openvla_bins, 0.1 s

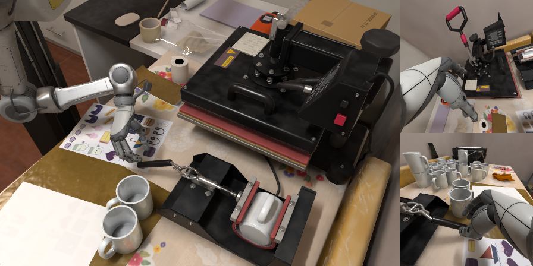R -176 59 971, 46 76 45, -51 65 -57, 30, tips 15 27 134, 25 74 135, 6 74 135, -12 74 132. L -51 -471 794, 0 65 76, -100 -5 3, 104, tips 9 10 133, 25 -112 135, 6 -113 135, -11 -113 131. Camera 886, 0 -65 -76

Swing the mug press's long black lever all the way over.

132 135 133 128 128 128 75 128 128 128 128 128 128 128 128 128 128 128 128 128 128 128 128 128 128 255 128 128 128 128 128 128 128 128 128 128 128 128
